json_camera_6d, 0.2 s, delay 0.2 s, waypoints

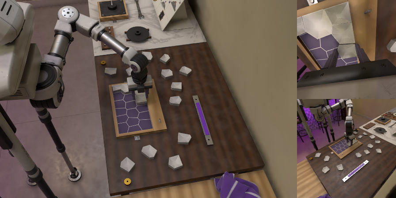R -40 -14 1430, 0 62 78, 98 -14 11, 52. Base. Camera 1154, 0 -62 -78
{"arm": {"position": [-0.040, -0.014, 1.430], "rotation": [-0.179, -0.770, 0.613, 0.984, -0.142, 0.109], "gripper": 0.052}, "base": [0.000, 0.000, 0.000]}

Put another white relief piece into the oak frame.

{"arm": {"position": [-0.039, -0.011, 1.435], "rotation": [-0.187, -0.769, 0.612, 0.982, -0.148, 0.113], "gripper": 0.075}, "base": [0.000, 0.000, 0.000]}
